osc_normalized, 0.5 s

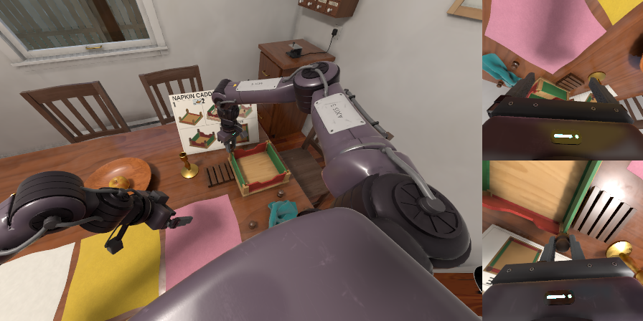R 580 -285 101, 0 0 -100, -26 96 0, 27. L 388 30 184, 17 -39 -91, 92 39 0, 110. Base. Head -33 52. Camera 119 -41 672, 51 -33 -79, -54 -84 0

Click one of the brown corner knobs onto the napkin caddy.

[0.006, 0.003, -0.031, 0.000, 0.000, 0.000, 0.99, 0.000, 0.000, 0.000, 0.000, 0.000, 0.000, -1.00, 0.000, 0.000, 0.000, 0.000, 0.000]
